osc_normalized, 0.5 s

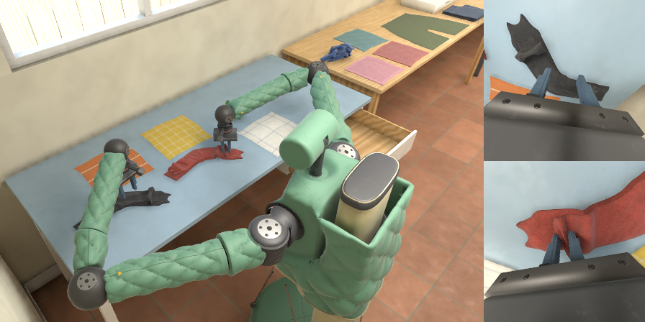R 631 -190 820, 0 0 -100, 78 63 0, 17. L 679 340 931, 0 0 -100, -7 100 0, 50. Base. Camera -353 895 2031, 48 -58 -66, -78 -63 -1

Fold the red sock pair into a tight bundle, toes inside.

[-0.115, -0.038, 0.045, 0.043, -0.050, -0.036, 0.11, 0.000, 0.000, 0.000, 0.000, 0.000, 0.000, 0.10, 0.000, 0.000, 0.000]
